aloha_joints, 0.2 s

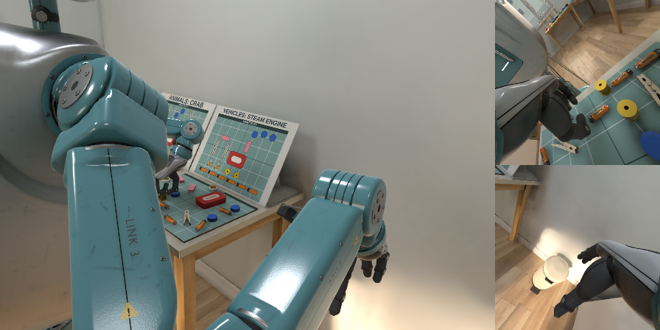R joints -28 47 43 132 57 -73 9, 351 -444 885, 0 0 -100, 100 0 0, 96, tips 15 -12 123, 21 106 124, 4 106 125. L joints 67 35 -76 87 95 -105 -123, 392 204 789, 0 -1 -100, 100 7 0, 14, tips 17 -27 106, 17 -67 108, 7 -44 74. Torso joints 266. Base. Camera -80 -613 1242, 67 66 -34, 71 -70 4
[1.166, 0.617, -1.328, 1.526, 1.655, -1.824, -2.154, 0.14, 0.017, -0.027, 0.106, 0.017, -0.067, 0.108, 0.007, -0.044, 0.074, -0.492, 0.819, 0.755, 2.305, 1.000, -1.266, 0.149, 1.00, 0.015, -0.012, 0.123, 0.021, 0.106, 0.124, 0.004, 0.106, 0.125, 0.266, 0.000, 0.000, 0.000]

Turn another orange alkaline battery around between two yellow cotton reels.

[1.189, 0.645, -1.347, 1.492, 1.662, -1.827, -2.202, 0.14, 0.017, -0.027, 0.106, 0.017, -0.067, 0.107, 0.007, -0.044, 0.074, -0.492, 0.819, 0.755, 2.304, 0.999, -1.266, 0.148, 1.00, 0.015, -0.012, 0.123, 0.021, 0.106, 0.124, 0.004, 0.106, 0.125, 0.266, 0.000, 0.000, 0.000]
